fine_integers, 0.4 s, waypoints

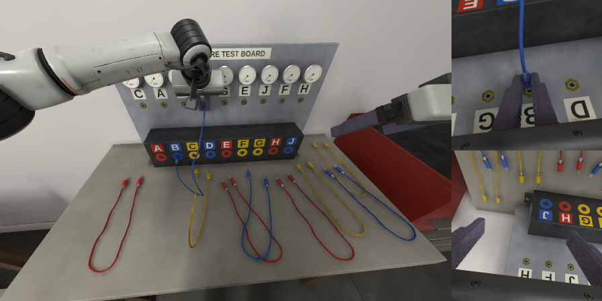R 441 -368 274, 64 0 -77, 0 100 0, 128. L 660 36 245, 64 1 -77, -1 100 0, 14. Base. Head -4 42. Camera 153 -6 486, 74 -5 -67, -7 -100 0
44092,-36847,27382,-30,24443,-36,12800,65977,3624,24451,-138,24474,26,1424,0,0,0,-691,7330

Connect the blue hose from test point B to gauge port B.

44110,-36844,27372,-29,24444,-37,12800,67487,3737,24379,-218,24807,93,19,13,0,-2,-708,7329
